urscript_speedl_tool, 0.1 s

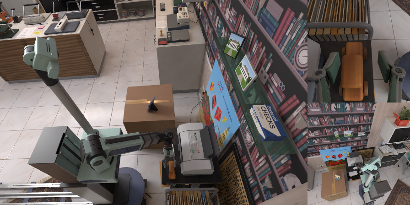R -6 1347 458, 2 60 -80, -100 0 -2, 63. Base. Camera 2116, -7 77 63, 100 10 0

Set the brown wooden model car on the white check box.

speedl(in_tool([-0.075, -0.025, 0.088, -0.02, 0.14, 0.04]), a=5)
rq_move(87)
set_base([0.000, 0.000, 0.00])
